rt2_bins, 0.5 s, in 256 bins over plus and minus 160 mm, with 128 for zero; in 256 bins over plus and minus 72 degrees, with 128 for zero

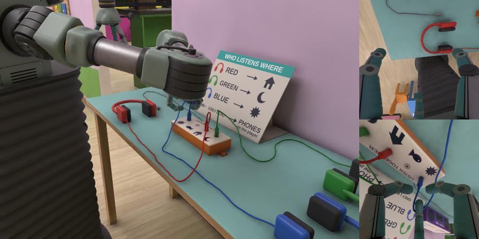R 421 -395 832, 33 -5 -94, 16 99 0, 31, tips 0 -22 132, 20 12 133, -22 13 132. L 443 -23 996, 0 0 -100, 0 -100 0, 142, tips 0 82 147, 71 -41 147, -71 -41 147. Camera -374 -880 1196, 77 50 -40, 55 -84 0

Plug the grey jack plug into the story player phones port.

0 125 142 158 138 123 144 204 128 128 128 128 128 128 130 126 128 128 129 128 128 128 128 0 128 128 128 128 128 128 128 128 128
